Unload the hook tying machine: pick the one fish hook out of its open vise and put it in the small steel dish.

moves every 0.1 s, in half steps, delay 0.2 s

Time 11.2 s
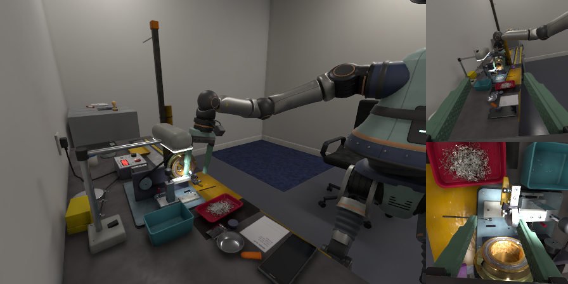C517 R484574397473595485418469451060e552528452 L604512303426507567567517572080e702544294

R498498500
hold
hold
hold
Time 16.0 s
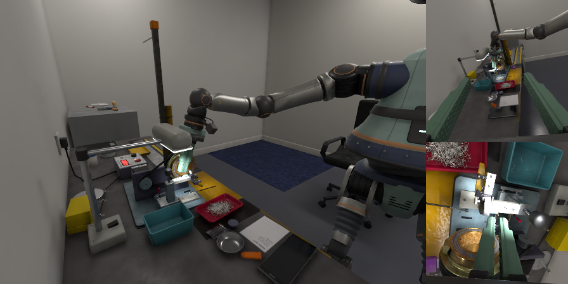C517 R474570394472595484427468440005e549525444 L604512303426507567567517572080e702544294

R496500500495476508500
R496502498495470510500
R496504496495468510500
R496504496495470510500
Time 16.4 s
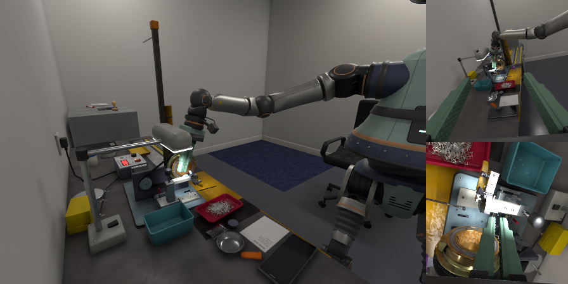C517 R473570394471593476441463429005e549525447 L604512303426507567567517572080e702544294

R496504496495476508500
R498508498498486504500
R498510498
hold
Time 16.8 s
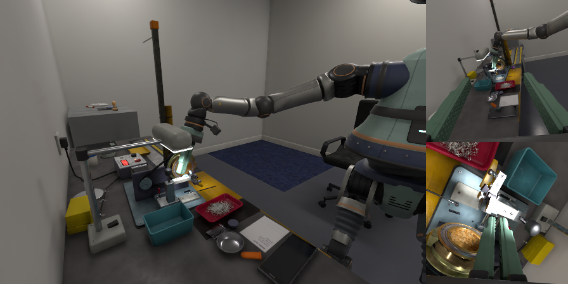C517 R472571393471591470453459422005e550526449 L604512303426507567567517572080e702544294

hold
hold
R502500500
R502500498
hold
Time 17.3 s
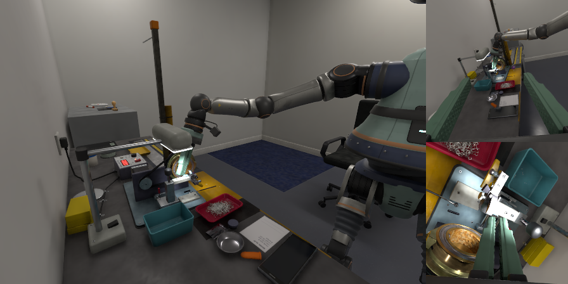C517 R473572393471591470453459422005e550526449 L604512303426507567567517572080e702544294

hold
R500502500500500500497
hold
hold
hold
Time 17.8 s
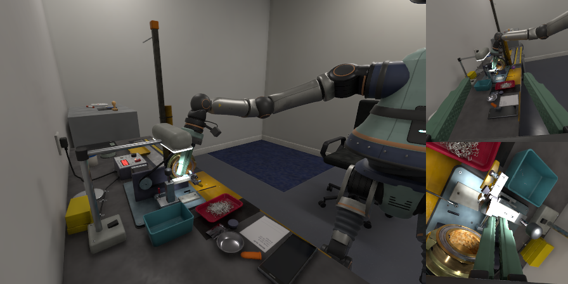C517 R473572393471591470453459422000e550526449 L604512303426507567567517572080e702544294

hold
R500498500
R500496500
R502490500
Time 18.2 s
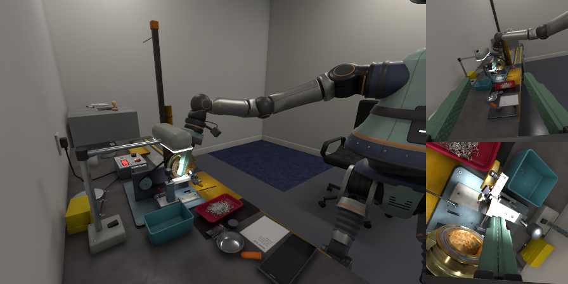C517 R473572393471591470453459422000e550526449 L604512303426507567567517572080e702544294

R502486502
R502488502
R504490502
hold
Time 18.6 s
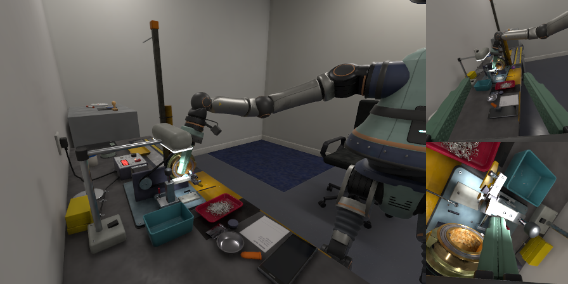C517 R473570393471591470453459422000e550525450 L604512303426507567567517572080e702544294

hold
hold
R506486498502494506500
R513472493503486512500
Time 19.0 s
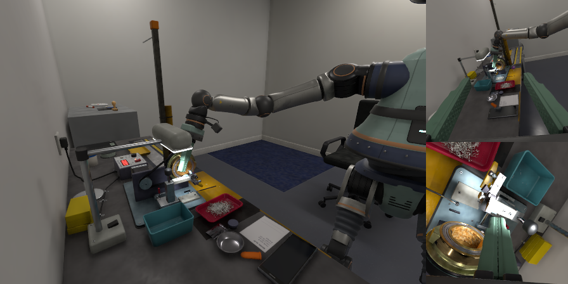C517 R473569393471591470453459422000e550525450 L604512303426507567567517572080e702544294

R526466472505480516500e505502516
R540468445507476521500
R550482425508474523500
R550500417506476523500
